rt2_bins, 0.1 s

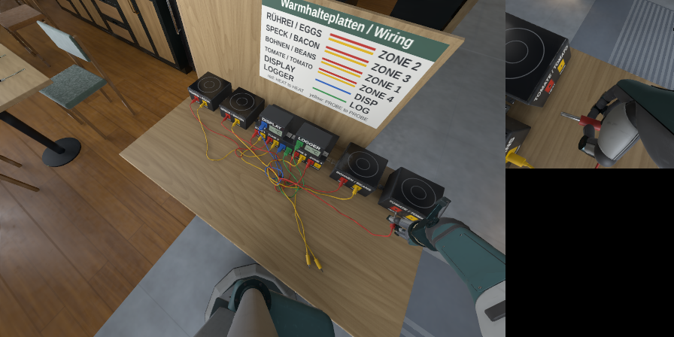R 318 519 918, -40 51 -76, 75 -29 -59, 1, tips 15 36 106, 18 59 108, 6 45 63. Base. Head 108 62. Camera -80 234 1579, -15 45 -88, 95 31 0

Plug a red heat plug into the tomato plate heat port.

0 135 130 121 128 129 126 255 128 129 128 128 128 128 128 128 128 128 128 128 128 128
